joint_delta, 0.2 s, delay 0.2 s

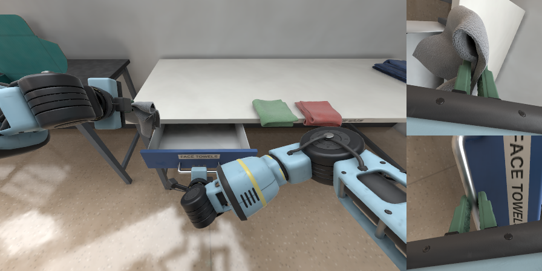R joints 114 7 -115 110 -159 90 27, 510 16 695, 79 2 -62, 62 1 79, 14. L joints 124 54 -80 126 43 -81 -16, 593 226 943, 82 1 -57, 57 1 82, 11. Torso joints 281. Base. Head 0 46. Camera 232 1 1183, 70 0 -72, 0 -100 0

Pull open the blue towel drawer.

R510486481522515521534496 L500500500499503499500495 B500500500 E500500
